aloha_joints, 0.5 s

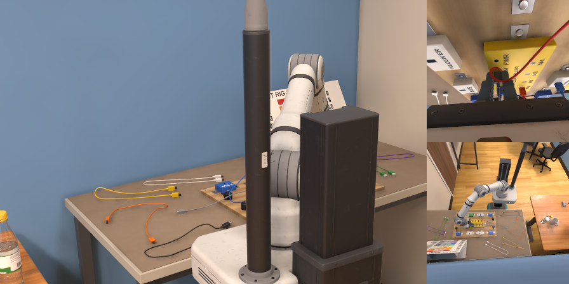R joints 45 57 72 21 78 -149, 525 -349 875, -5 54 -84, -100 -8 1, 14. Torso joints 514. Base. Camera -1044 737 1576, 85 -43 -29, -46 -89 -3
[0.779, 1.001, 1.255, 0.368, 1.357, -2.592, 0.13, 0.514, 0.000, 0.000, 0.000]

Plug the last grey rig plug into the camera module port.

[0.779, 1.001, 1.258, 0.369, 1.355, -2.593, 0.26, 0.514, 0.000, 0.000, 0.000]
